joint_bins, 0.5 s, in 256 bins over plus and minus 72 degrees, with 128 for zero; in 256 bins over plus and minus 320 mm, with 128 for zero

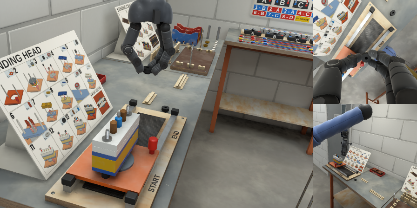R joints 127 32 -119 122 -68 22 -34, 638 -129 252, -1 -1 -100, -86 -51 1, 15, tips 0 -19 175, 15 18 177, -15 20 177. Torso joints 710. Base. Camera 494 626 521, 13 -89 -44, -98 -19 10

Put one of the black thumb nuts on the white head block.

121 112 134 119 129 127 118 1 128 128 128 128 128 128 128 128 128 128 128 128 128
